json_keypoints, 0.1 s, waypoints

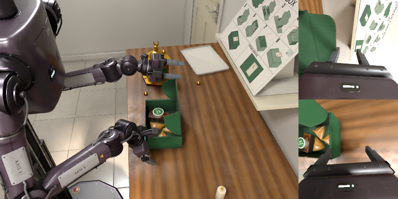R 420 -39 938, 44 20 -87, 2 -98 -22, 110. L 559 152 1191, 99 -7 -16, 16 -1 99, 54. Base. Camera 393 -678 1796, 3 74 -67, 100 -8 -4
{"right": {"points": [367.4, -63.9, 1043.0, 419.1, 23.9, 952.3, 421.3, -102.9, 923.9]}, "left": {"points": [441.1, 160.0, 1209.2, 565.1, 151.6, 1226.9, 553.6, 152.4, 1154.2]}, "base": [0.0, 0.0, 0.000]}

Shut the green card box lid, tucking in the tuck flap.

{"right": {"points": [367.1, -62.8, 1038.3, 417.0, 22.6, 944.3, 419.6, -105.0, 919.6]}, "left": {"points": [454.1, 158.9, 1179.1, 579.6, 150.4, 1183.1, 559.0, 152.2, 1109.9]}, "base": [0.2, -0.1, 0.000]}
